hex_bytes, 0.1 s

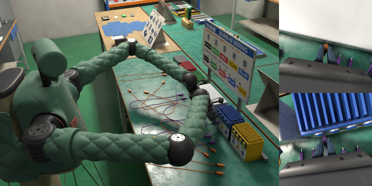R 356 974 1225, 42 90 9, 22 0 -98, 13. L 316 975 1402, 39 92 9, 22 0 -97, 13. Camera 1024, -4 52 85, 100 7 0

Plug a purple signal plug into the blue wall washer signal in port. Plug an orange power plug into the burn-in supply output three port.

81C7FF813800800800FFF81680080F800800800FFF
